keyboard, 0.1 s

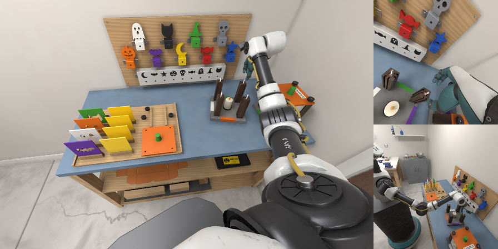R 314 432 688, -2 100 1, 13 -1 99, 44, tips 15 17 124, 24 76 125, 7 76 125, -10 40 66, -22 39 58. Base. Head -29 49. Camera 642, 1 78 63, 100 -1 0

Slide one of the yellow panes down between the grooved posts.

-
